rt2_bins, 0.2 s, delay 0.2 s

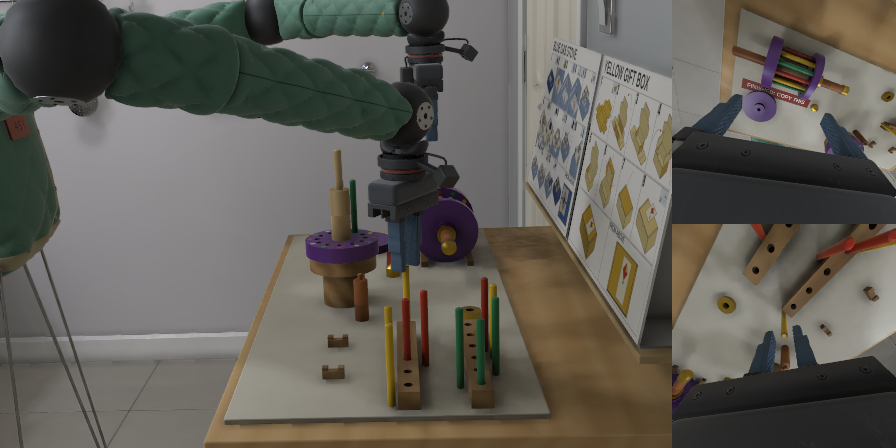R 774 -352 123, -1 0 -100, -64 -77 1, 25. L 864 57 242, 0 0 -100, 0 -100 0, 110. Camera 646 -1591 509, 2 97 -26, 100 -4 -5

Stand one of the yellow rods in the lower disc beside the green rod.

0 128 128 127 128 128 128 197 128 128 128 128 128 128 0
